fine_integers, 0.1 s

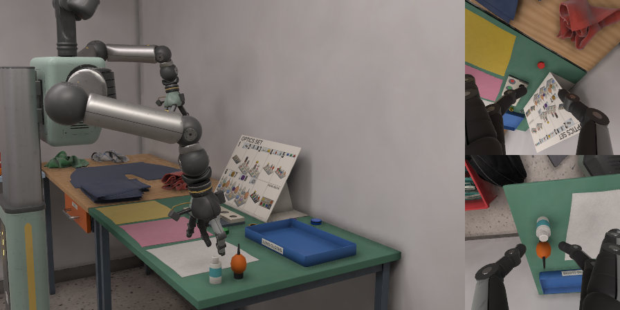R 256 -620 105, 25 0 -97, 1 100 0, 54, tips 0 -37 145, 23 100 131, 0 35 147, -23 100 131. L 573 276 306, 10 -20 -97, 91 42 1, 51, tips 0 35 145, 23 -102 129, 0 -34 147, -23 -102 129. Base. Camera -375 -1784 566, 50 85 -17, 86 -51 0
25569,-61985,10523,137,28940,41,5369,0,-3683,14500,2303,10017,13139,0,3456,14658,-2303,10024,13132,57346,27610,30556,15878,24783,-1712,5136,0,3543,14484,2303,-10240,12936,0,-3363,14663,-2303,-10236,12928,0,0,0

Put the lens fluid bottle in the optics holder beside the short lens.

25596,-62144,10216,149,28939,10,5386,0,-3677,14509,2303,10354,12807,0,3491,14662,-2303,10359,12803,57320,27633,30589,15871,24774,-1731,5238,0,3644,14484,2303,-10200,12939,0,-3339,14661,-2303,-10237,12926,11,-4,0
